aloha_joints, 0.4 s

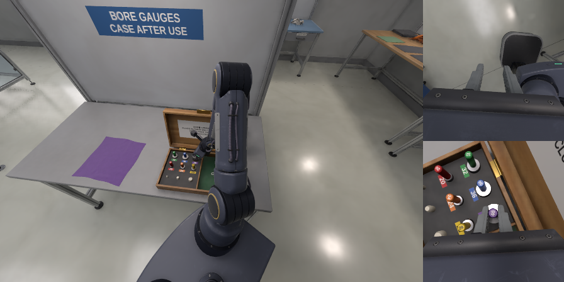R joints 29 30 -17 126 110 21 -165, 389 -369 83, 51 12 -85, 22 -97 0, 16. L joints 0 -21 -14 117 -25 80 -10, 241 362 353, 0 0 -100, -1 -100 0, 36. Torso joints 582. Base. Head -51 51. Camera 20 -59 790, 39 -48 -78, -78 -63 0
[0.004, -0.375, -0.245, 2.034, -0.435, 1.401, -0.183, 0.33, 0.504, 0.532, -0.298, 2.204, 1.915, 0.375, -2.882, 0.14, 0.582, 0.000, 0.000, 0.000, -0.889, 0.896]

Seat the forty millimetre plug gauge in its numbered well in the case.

[0.004, -0.375, -0.245, 2.034, -0.435, 1.401, -0.183, 0.33, 0.500, 0.547, -0.307, 2.202, 1.940, 0.389, -2.908, 0.00, 0.582, 0.000, 0.000, 0.000, -0.888, 0.896]
